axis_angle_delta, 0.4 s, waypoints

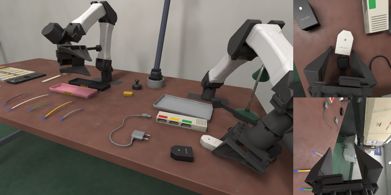R 359 -171 970, 49 79 -37, 16 34 93, 67. L 439 344 814, -13 -39 -91, -95 32 0, 61. Camera 869 266 1135, -85 -31 -42, -36 93 4

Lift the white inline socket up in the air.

right position: 0.0 0.0 0.0; rotation: 0.81 -0.18 -0.57 0.1
left position: -0.2 0.0 0.0; rotation: -0.54 0.63 -0.55 0.2; gripper: 3.0
